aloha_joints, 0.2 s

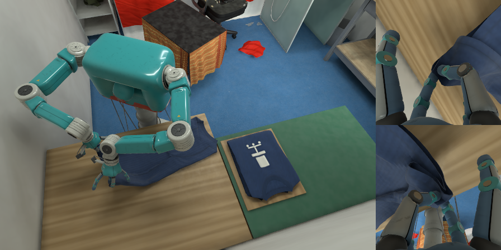R joints 92 28 -74 92 -83 89 36, 414 -18 164, -7 0 -100, -69 -72 5, 0, tips 0 -4 121, 75 0 122, 0 7 125, -76 0 122. L joints 91 47 -84 103 -119 74 -52, 557 139 170, 54 3 -84, -59 -70 -40, 0, tips 0 7 120, 75 0 122, 0 -5 125, -75 0 122. Torso joints 413. Base. Camera 682 545 1132, -48 -16 -86, -33 94 0
[1.583, 0.816, -1.468, 1.805, -2.071, 1.284, -0.916, 0.00, 0.000, 0.007, 0.120, 0.075, 0.000, 0.122, 0.000, -0.005, 0.125, -0.075, 0.000, 0.122, 1.602, 0.484, -1.300, 1.602, -1.450, 1.557, 0.622, 0.00, 0.000, -0.004, 0.121, 0.075, 0.000, 0.122, 0.000, 0.007, 0.125, -0.076, 0.000, 0.122, 0.413, 0.000, 0.000, 0.000]

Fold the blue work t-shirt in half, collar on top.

[1.579, 0.766, -1.462, 1.703, -2.010, 1.269, -0.983, 0.00, 0.000, -0.017, 0.099, 0.075, 0.000, 0.122, 0.000, 0.036, 0.076, -0.076, 0.000, 0.122, 1.585, 0.494, -1.322, 1.604, -1.486, 1.541, 0.610, 0.00, 0.000, 0.023, 0.097, 0.075, 0.000, 0.122, 0.000, -0.035, 0.076, -0.076, 0.000, 0.122, 0.413, 0.000, 0.000, 0.000]
